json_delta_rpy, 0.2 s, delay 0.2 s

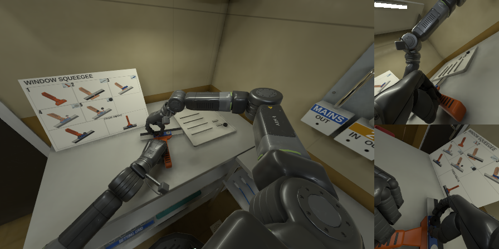R 543 -237 836, 0 0 -100, 76 65 0, 28, tips 16 25 124, 24 68 125, 6 68 125, -10 40 63, -22 40 57. L 422 -219 832, 32 -52 -79, -41 68 -61, 0, tips 21 -44 80, 17 -47 124, 6 -44 74, -10 -40 66, -22 -39 60. Base. Head -39 36. Camera 124 -57 1300, 55 -50 -67, -62 -78 8

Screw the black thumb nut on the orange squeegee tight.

{"right": {"position": {"x": 0.0, "y": -0.1, "z": -0.4}, "rotation": {"roll": 0.1, "pitch": 0.0, "yaw": -4.4}, "grip": 0.05, "thumb": {"thumb_x": 0.7, "thumb_y": 8.1, "thumb_z": -1.9}, "index": {"index_x": -1.0, "index_y": -4.2, "index_z": -1.0}, "middle": {"middle_x": -0.1, "middle_y": -2.6, "middle_z": -1.0}, "ring": {"ring_x": 0.1, "ring_y": 0.9, "ring_z": -1.4}}}
